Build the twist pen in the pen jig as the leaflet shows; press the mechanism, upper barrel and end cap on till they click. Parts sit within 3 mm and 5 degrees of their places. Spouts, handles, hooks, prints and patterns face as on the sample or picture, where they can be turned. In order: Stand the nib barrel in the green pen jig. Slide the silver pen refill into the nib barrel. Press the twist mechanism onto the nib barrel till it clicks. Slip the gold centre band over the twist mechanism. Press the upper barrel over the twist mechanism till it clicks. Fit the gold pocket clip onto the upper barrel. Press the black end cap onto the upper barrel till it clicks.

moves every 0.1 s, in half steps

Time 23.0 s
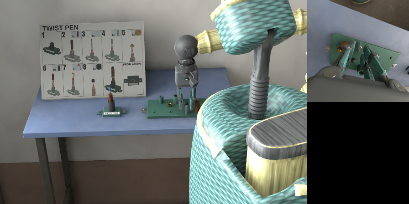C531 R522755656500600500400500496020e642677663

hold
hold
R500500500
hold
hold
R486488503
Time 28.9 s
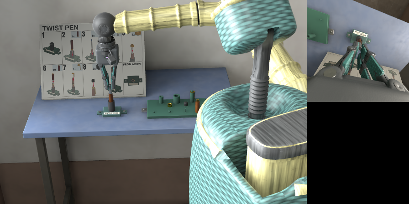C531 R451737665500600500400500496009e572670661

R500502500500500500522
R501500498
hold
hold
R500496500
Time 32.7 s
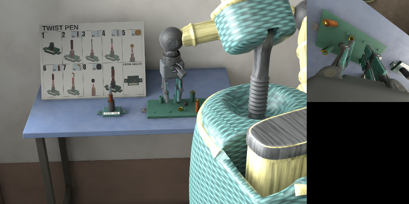C531 R510750662500600500404500472031e630675666

R511498496500466500500e511510500
R511498496500466500500e511510500
R511498496500466500500
R511500496500466500500
R509500495500466500500
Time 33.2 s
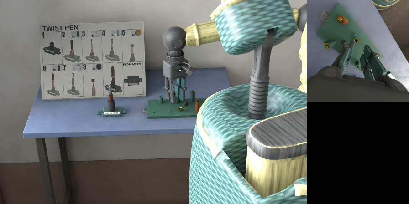C531 R513749661499600500418499443027e633677666

R509502495500466500500
R511504496501466498500
R511504496501466498500
R511506496500466500500
R511510496500468500500
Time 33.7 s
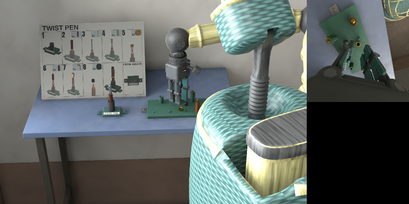C531 R515750660500600500441500420027e636679666

R508516497500472500500
R505518498500478500500
R503518497500488500500
R503516497500496500500
R501510498
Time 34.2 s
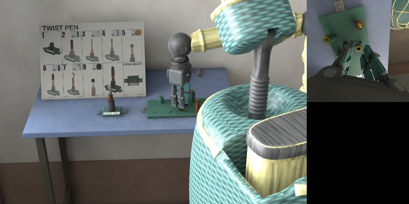C531 R517755659500600500455500411027e637682666

hold
hold
hold
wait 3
R498510499500494500500
R499520497500490500500
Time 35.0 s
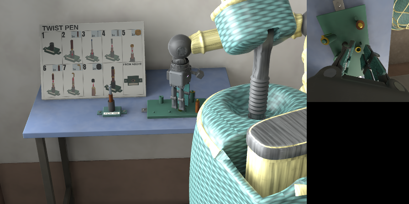C531 R517757659500600500457500410027e637682666

R499520497500492500500
R498512499
R500506500e499510502
R500502500
hold
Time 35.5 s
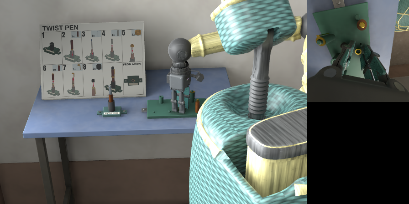C531 R517759659500600500459500409027e637684667

R498498499500500500473
hold
R501500498
hold
hold
hold
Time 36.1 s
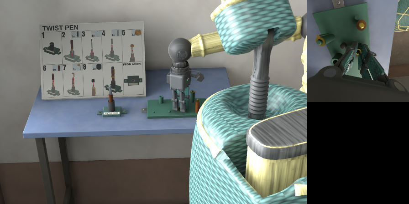C531 R517759659500600500459500409013e637684667

R494484499
R484468502500502500500
R460454502500510500500
R436450502500518500500
R419450501501524498500
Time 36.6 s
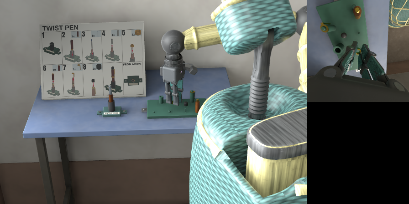C531 R509750659500600500453500412013e629679667

R410450502500528500500
R407450503502532501500e410474500
R407454503502534501500
R406456505500536500500
R406456505499534502500
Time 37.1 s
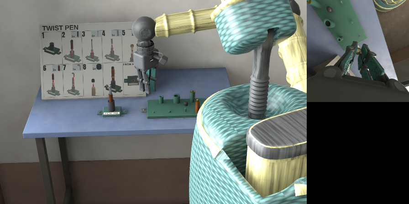C531 R484738660501600500429500430013e604671666

R405456502501534503500
R405460502502532501500
R411466503502528501500
R419474502502522501500
R435484504502514501500
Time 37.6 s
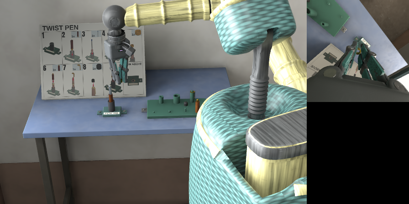C531 R459728661501600500412500452013e580666661

R448496504502508501500
R469506502499504502500
R485512500499502502500
hold
hold
